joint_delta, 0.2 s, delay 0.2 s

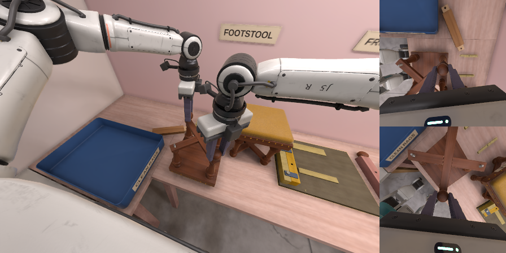R joints 105 10 -97 98 -76 84 -137, 385 22 955, 0 0 -100, 70 -72 0, 36. L joints 113 26 -119 79 115 -78 145, 536 169 955, -1 0 -100, 99 17 -1, 36. Torso joints 342. Base. Camera 146 27 1312, 66 23 -72, 33 -94 0

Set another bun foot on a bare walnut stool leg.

R488498490502486488503490 L494499484506499522500490 B500500500
